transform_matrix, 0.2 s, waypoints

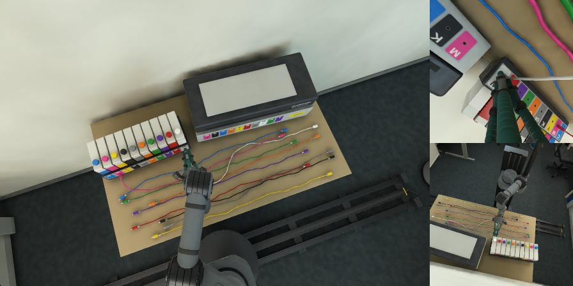R 644 -2 68, 90 -2 -44, -44 1 -90, 15. Base. Camera 316 -45 1303, 26 -8 -96, -32 -95 -1
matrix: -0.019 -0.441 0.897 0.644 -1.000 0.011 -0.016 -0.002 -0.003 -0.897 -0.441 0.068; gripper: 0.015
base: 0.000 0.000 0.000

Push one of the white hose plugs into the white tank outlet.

matrix: -0.020 -0.440 0.898 0.644 -1.000 0.012 -0.017 -0.002 -0.003 -0.898 -0.440 0.068; gripper: 0.027
